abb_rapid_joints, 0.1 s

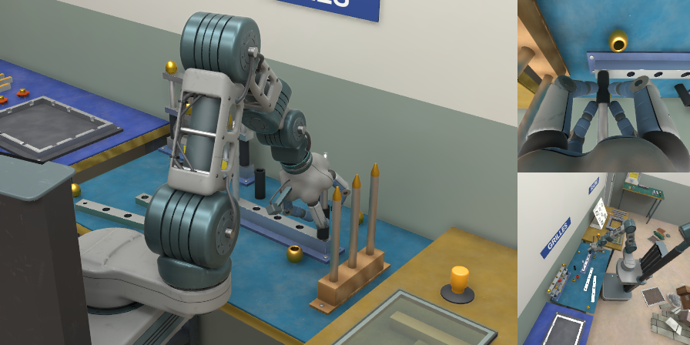R joints 91 -93 16 127 8 8 -32, 488 -199 901, 48 -12 -87, 77 54 35, 34, tips 0 -26 156, 24 0 156, 0 27 158, -28 0 158. Torso joints 581. Base. Camera -829 -721 1709, 80 40 -45, 45 -90 -1
MoveAbsJ [91.5,-93.1,15.9,127.2,7.9,8.1,-32.3], vmax, fine, tool0;
g_MoveTo 34.1;
Set_thumb [0.0,-25.7,156.2];
Set_index [23.9,0.0,155.8];
Set_middle [0.0,27.5,157.8];
Set_ring [-28.1,0.0,158.1];
Set_torso [581.5];
Set_base [0.0,0.0,0.0];

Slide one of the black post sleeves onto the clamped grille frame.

MoveAbsJ [92.3,-94.2,10.5,128.8,7.6,12.5,-32.4], vmax, fine, tool0;
g_MoveTo 49.3;
Set_thumb [0.0,-33.6,157.2];
Set_index [33.8,0.0,156.5];
Set_middle [0.0,34.3,157.1];
Set_ring [-34.1,0.0,158.1];
